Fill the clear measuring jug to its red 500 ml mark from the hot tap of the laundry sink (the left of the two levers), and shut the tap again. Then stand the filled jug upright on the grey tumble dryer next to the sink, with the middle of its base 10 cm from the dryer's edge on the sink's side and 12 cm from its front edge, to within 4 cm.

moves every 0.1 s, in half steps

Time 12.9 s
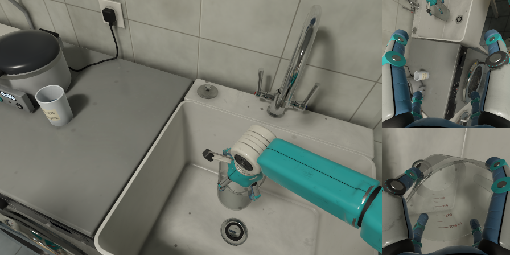C549 R537653340507596529588481544112t500445625i573500621m500570622r446500624e573578268 L408559265560567544549513414126t500573623i573500623m500427623r427500623e326575234

R532602507500510500500i448494503m496453503r554495483
R527602508500510500500i448494503m496453503r554495483
R522602507500508500500i448494503m496454503r554495483
R520594507500506500500i448494503m496454503r554495483
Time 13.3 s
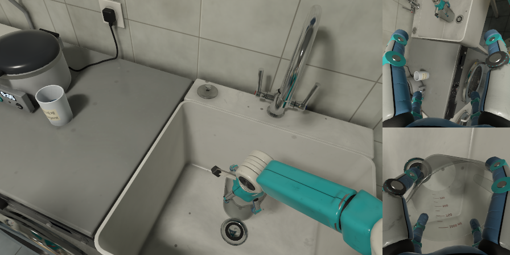C549 R543676342508596528591481538112t500445625i573500621m500570622r446500624e572588273 L408559265560567544549513414126t500573623i573500623m500427623r427500623e326575234

R515582506501506498500i448494503m496454503r554495483
R511558506i448494503m496454504r554495483
R506538502502504501500t500532496i448493503m496454504r554495483e491522516
R503524500i448493503m496454504r554495483
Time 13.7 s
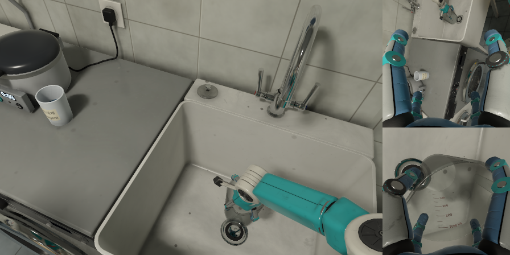C549 R546690343510596528592481535112t500445625i573500621m500571622r446500624e570597277 L408559265560567544549513414126t500573623i573500623m500427623r427500623e326575234

R500516500500500500500i448493502m496454503r554495482
R500508497i448493502m496454503r555495482
R501500498i448493503m496454503r555494482
Ri448493503m496454503r555494482
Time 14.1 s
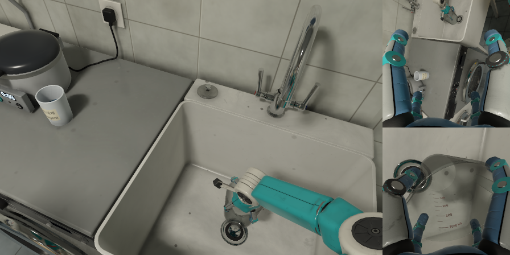C549 R546693343509596527592481535112t500445625i573500621m500570622r446500624e569598278 L408559265560567544549513414126t500573623i573500623m500427623r427500623e326575234

Ri448493503m496454503r555494482
Rt500524498i461495505m497466505r544496490
Rt500508500i487498504m499488504r516498500
Rt500499500i500500501m500500501r499500500
Rt500498500i501500501m500501501r498500500
Rt500497500i501500501m500501501r497500500
Rt500497500i501500500m500501501r497500500
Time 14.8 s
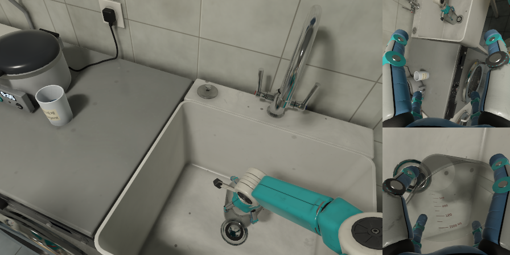C549 R546693343510596527592481535121t500442625i579500620m500576620r443500624e569598278 L408559265560567544549513414126t500573623i573500623m500427623r427500623e326575234

Rt500485498i506500496m500507497r481500498
Rt500477493i514500490m500514490r475500493
Rm500515489
R500498500t500490494i505500497m500506495
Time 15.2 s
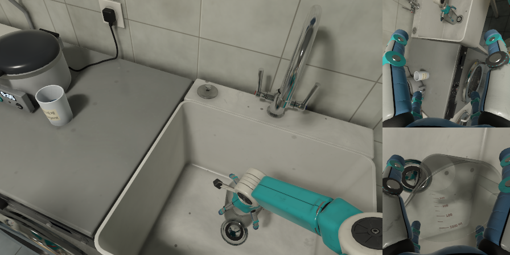C549 R546693343510596527592481535126t500421620i589500613m500588614r421500619e569598278 L408559265560567544549513414126t500573623i573500623m500427623r427500623e326575234

Rt500496497i497500502m500498501
Ri493500505m500493505
R500494500i494500504
R500478500i496500503m500496503
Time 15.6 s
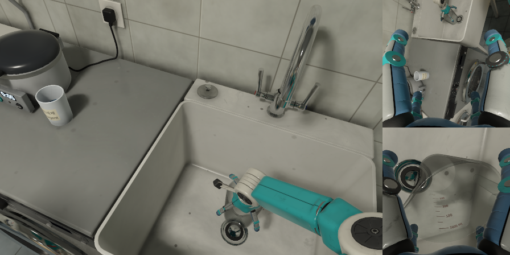C549 R546693343510596527592481535126t500417617i586500615m500585615r418500617e569598278 L408559265560567544549513414126t500573623i573500623m500427623r427500623e326575234

R500458500
R500432500
R499414502502502497500t500504503i495500503m500496503r503500502
R492406514512504491500t500512506i487500506m500488506r510500506
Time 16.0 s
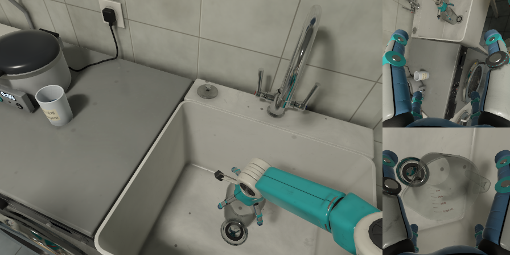C549 R546680344511595528592480534126t500418617i583500617m500583617r418500617e571591275 L408559265560567544549513414126t500573623i573500623m500427623r427500623e326575234

R486406525518506486500t500512506i487500506m500487506r510500506
R483410532522506481500t500510503i489500504m500488504r511500504
R482416537524508478500t500506501i490500502m500490502r511500502
R481420538527508478500t500504501i487500501m500487501r512500501
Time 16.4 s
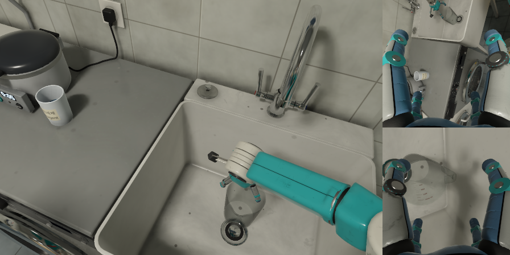C549 R543661350524588542590463525124t500431623i568500623m500568623r431500623e570586275 L408559265560567544549513414126t500573623i573500623m500427623r427500623e326575234

R480422540527508478500t500503500i488500500m500488500r512500500
R483422540527510478500t500504500i489500500m500489500r511500500
R484424541527510478500t500509500i489500500m500489500r511500500
R489426544527508478500t500510500i489500500m500489500r512500500e477508530
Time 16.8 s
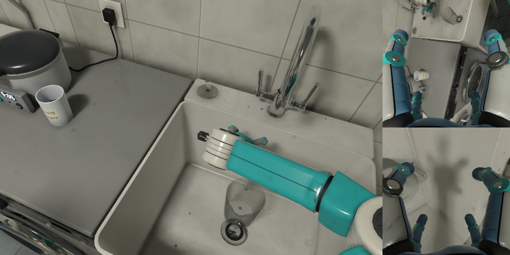C549 R539644360541572556583446510103t500437624i554500623m500554623r445500623e567588280 L408559265560567544549513414126t500573623i573500623m500427623r427500623e326575234

R491428548527508478500t500510500i489500500m500489500r512500500e472506534
R497432550527508478500t500509500i489500500m500489500r512500500
R501436556528508476500t500509500i488500500m500488500r512500500
R505438559528508476500t500509500i488500500m500488500r512500500
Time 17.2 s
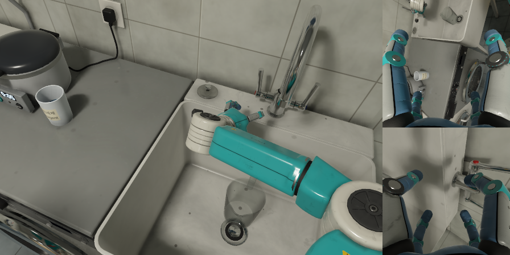C549 R539629371555552565573432492077t500450624i541500623m500541623r459500623e561590287 L408559265560567544549513414126t500573623i573500623m500427623r427500623e326575234

R508442562527508478500t500509500i488500500m500488500r512500500
R512448560526508479500t500509500i494500500m500494500r505500500
R515456556524508481500t500512500i494500500m500494500r506500500
R513468542518506486500t500512500
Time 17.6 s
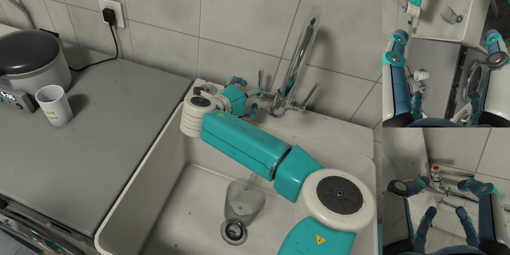C549 R541618384566530569561425474055t500462624i531500623m500531623r469500623e554593293 L408559265560567544549513414126t500573623i573500623m500427623r427500623e326575234

R508478529512502491500t500504499i493500498m500493498r507500498
R505488514506500495500t500513495i480500492m500480492r521500492
R503494502t500505499i495500499m500495499r505500499
Rt500511497i489500496m500489496r511500496
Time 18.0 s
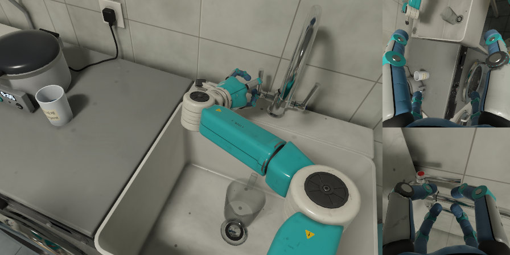C549 R542615389568523569557424470029t500474621i517500619m500517619r483500619e551594295 L408559265560567544549513414126t500573623i573500623m500427623r427500623e326575234

Rt500497502i511500504m500511504r489500504
R501498498
R508498509
R517498523
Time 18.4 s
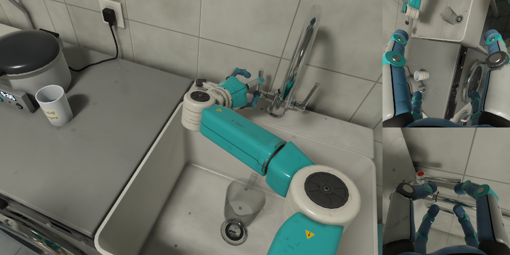C549 R543615389568523569557424470040t500472623i526500623m500526623r474500623e551595295 L408559265560567544549513414126t500573623i573500623m500427623r427500623e326575234

R525498534
R528498539e483502512
R529498542e478502516
R529498542e478502513
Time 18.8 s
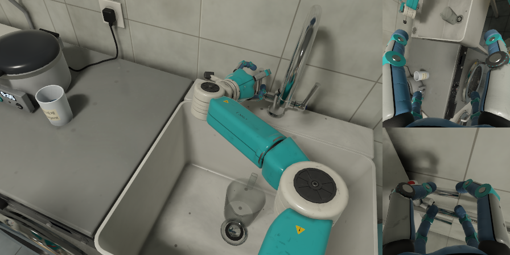C549 R549616398568523569557424470043t500472623i528500623m500528623r472500623e547595298 L408559265560567544549513414126t500573623i573500623m500427623r427500623e326575234

R525498534e479508514
R519498522e486506509
R510498510
hold
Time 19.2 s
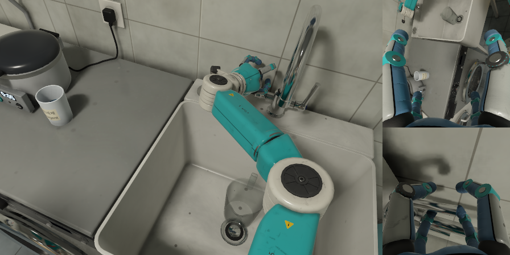C549 R553616403568523569557424470043t500472623i528500623m500528623r472500623e544596299 L408559265560567544549513414126t500573623i573500623m500427623r427500623e326575234

R500498497
Rt500504500i495500500m500495500r505500500
hold
Rt500504500i494500500m500494500r506500500
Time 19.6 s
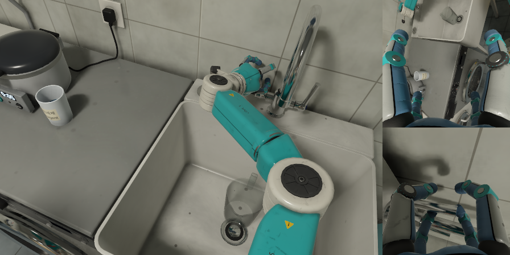C549 R553616403568523569557424470037t500474623i525500623m500525623r475500623e544596299 L408559265560567544549513414126t500573623i573500623m500427623r427500623e326575234

Rt500504500i494500500m500494500r506500500
Rt500504500i494500500m500494500r506500500
Rt500504501i494500500m500494500r506500500
Rt500504501i494500500m500494500r506500500
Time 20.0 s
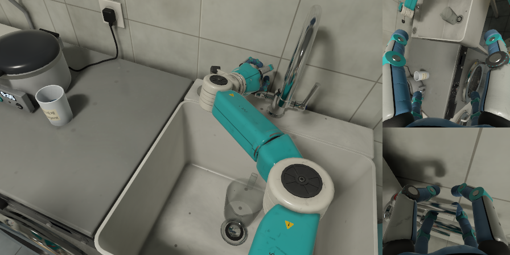C549 R553616403568523569557424470026t500479623i518500624m500518624r482500624e544596299 L408559265560567544549513414126t500573623i573500623m500427623r427500623e326575234

Rt500505500i494500500m500494500r506500500
Rt500506499i494500499m500494499r506500499
Rt500506499i494500499m500494499r506500499
Rt500505500i494500500m500494500r506500500
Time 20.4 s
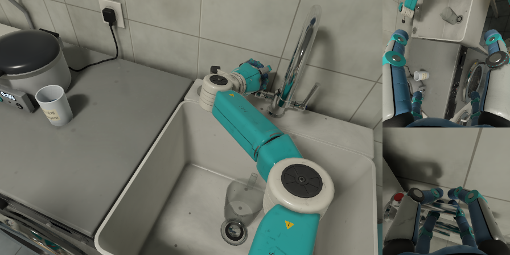C549 R553616403568523569557424470013t500486623i512500623m500512623r488500623e544596299 L408559265560567544549513414126t500573623i573500623m500427623r427500623e326575234

Rt500504500i495500500m500495500r505500500
Rt500505500i495500500m500495500r505500500
Rt500505500i494500499m500494499r506500499
Rt500505500m500494499r506500499
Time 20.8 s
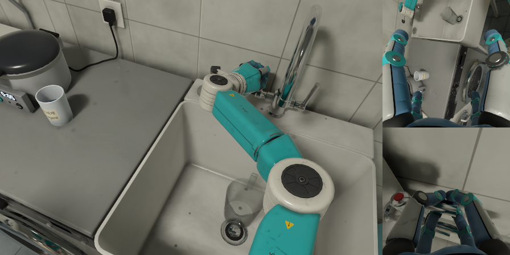C549 R553616403568523569557424470004t500491623i508500624m500508624r492500624e544596299 L408559265560567544549513414126t500573623i573500623m500427623r427500623e326575234

Rt500505500i495500499r502500499
R498496496t500503499i496500498m500495498r505500498
R490494483507504498500t500511493i482500489m500482489r518500489
R485492471512506497500t500516489i475500482m500475482r526500482
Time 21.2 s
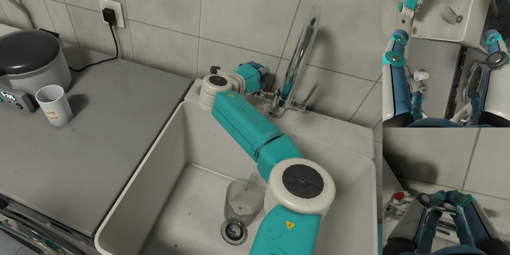C549 R552616402569522569556424468001t500492624i506500624m500507625r492500625e545596299 L408559265560567544549513414126t500573623i573500623m500427623r427500623e326575234

R481494466515508496500t500517488i475500481m500474481r527500481
R481496466515508496500t500519486i472500477m500471477r530500476
R481498468516506499500t500522484i469500473m500468473r533500472
R481500468517506500500t500524481i466500468m500465467r536500467
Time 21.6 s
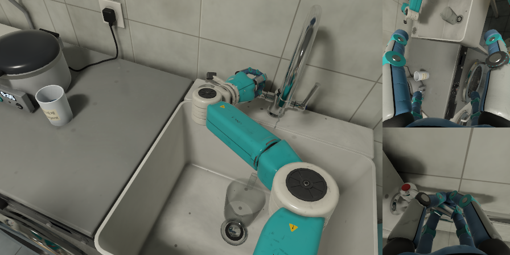C549 R550616397573513567553427457000t500494623i505500623m500505624r494500624e547598298 L408559265560567544549513414126t500573623i573500623m500427623r427500623e326575234

R481502468517504500500t500526479i464500464m500463463r538500463
R483506470517504500500t500528476i462500459m500461458r540500458
R482510471519502502500
R482510471518502503500
